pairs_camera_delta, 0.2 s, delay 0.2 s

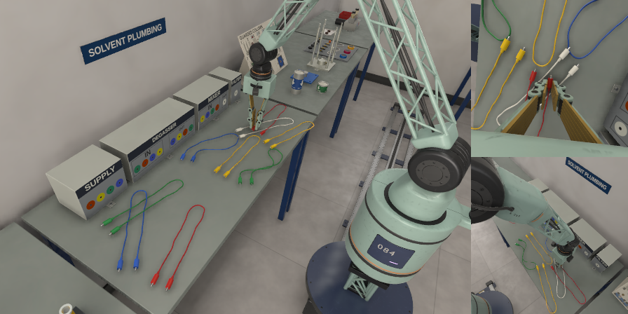R 90 -155 1421, -5 76 65, -91 -31 28, 12. Camera 1651, 5 -76 -65

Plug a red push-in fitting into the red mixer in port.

position x=+0 y=-36 z=-30 rotation rx=+0.0 ry=+1.4 rz=+1.4 grip=-12
